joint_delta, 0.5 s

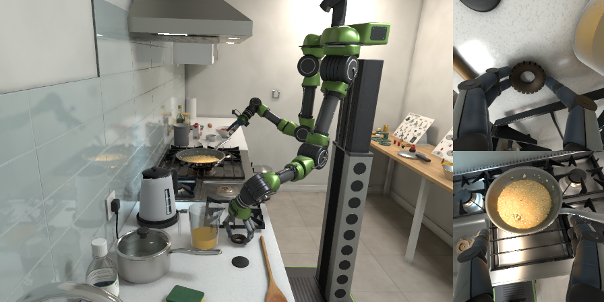R joints 27 -7 125 52 -94 68, 514 -304 235, 66 -6 -75, -9 -100 0, 126, tips 0 -75 146, 12 74 147, -12 74 147. L joints 42 15 73 39 -77 102, 493 500 19, 0 0 -100, 86 -51 0, 53, tips 0 35 145, 12 -35 146, -12 -35 146. Torso joints 816. Base. Camera 579 1575 685, -3 -96 -29, -100 2 3

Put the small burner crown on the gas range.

Ri500500500m500500500 L479472643488414576485t500488498i500512498m500511498 B500500500
